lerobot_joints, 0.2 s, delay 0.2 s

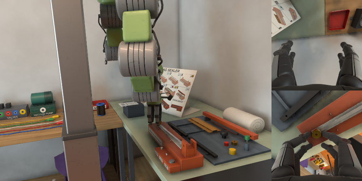R joints -65 -15 52 63 136 125 -38, 244 163 72, 0 0 -100, -50 -86 0, 31, tips 19 -23 147, 18 24 147, -18 20 146, -18 -20 146. L joints 80 22 62 37 129 135 43, 184 770 329, 5 25 -97, -99 12 -2, 126, tips 18 74 147, 18 -74 147, -18 -74 147, -18 74 147. Torso joints 815. Base. Camera -116 -852 472, 25 94 -22, 96 -27 -6
{"right_j1.pos": -65.5, "right_j2.pos": -14.7, "right_j3.pos": 51.8, "right_j4.pos": 62.8, "right_j5.pos": 136.5, "right_j6.pos": 124.5, "right_j7.pos": -37.9, "right_grip.pos": 25, "right_thumb_x.pos": 18.6, "right_thumb_y.pos": -23.4, "right_thumb_z.pos": 146.5, "right_index_x.pos": 18.4, "right_index_y.pos": 23.7, "right_index_z.pos": 146.6, "right_middle_x.pos": -18.4, "right_middle_y.pos": 20.3, "right_middle_z.pos": 145.9, "right_ring_x.pos": -18.4, "right_ring_y.pos": -20.1, "right_ring_z.pos": 145.8, "left_j1.pos": 79.7, "left_j2.pos": 22.5, "left_j3.pos": 61.6, "left_j4.pos": 37.5, "left_j5.pos": 129.4, "left_j6.pos": 135.5, "left_j7.pos": 42.5, "left_grip.pos": 100, "left_thumb_x.pos": 18.4, "left_thumb_y.pos": 74.0, "left_thumb_z.pos": 146.6, "left_index_x.pos": 18.4, "left_index_y.pos": -74.1, "left_index_z.pos": 146.5, "left_middle_x.pos": -18.4, "left_middle_y.pos": -74.1, "left_middle_z.pos": 146.5, "left_ring_x.pos": -18.4, "left_ring_y.pos": 74.1, "left_ring_z.pos": 146.5, "t1.pos": 815.5, "forward.pos": 0.0, "left.pos": 0.0, "turn_left.pos": 0.0}

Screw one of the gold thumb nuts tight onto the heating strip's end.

{"right_j1.pos": -64.6, "right_j2.pos": -18.7, "right_j3.pos": 56.7, "right_j4.pos": 65.4, "right_j5.pos": 132.9, "right_j6.pos": 130.3, "right_j7.pos": -39.4, "right_grip.pos": 25, "right_thumb_x.pos": 18.2, "right_thumb_y.pos": -23.9, "right_thumb_z.pos": 146.1, "right_index_x.pos": 18.4, "right_index_y.pos": 24.1, "right_index_z.pos": 146.1, "right_middle_x.pos": -18.4, "right_middle_y.pos": 23.0, "right_middle_z.pos": 146.0, "right_ring_x.pos": -18.4, "right_ring_y.pos": -23.1, "right_ring_z.pos": 146.8, "left_j1.pos": 79.7, "left_j2.pos": 22.4, "left_j3.pos": 61.7, "left_j4.pos": 37.5, "left_j5.pos": 129.3, "left_j6.pos": 135.6, "left_j7.pos": 42.5, "left_grip.pos": 100, "left_thumb_x.pos": 18.4, "left_thumb_y.pos": 74.0, "left_thumb_z.pos": 146.6, "left_index_x.pos": 18.4, "left_index_y.pos": -74.1, "left_index_z.pos": 146.5, "left_middle_x.pos": -18.4, "left_middle_y.pos": -74.1, "left_middle_z.pos": 146.5, "left_ring_x.pos": -18.4, "left_ring_y.pos": 74.1, "left_ring_z.pos": 146.5, "t1.pos": 815.5, "forward.pos": 0.0, "left.pos": -0.1, "turn_left.pos": 0.0}
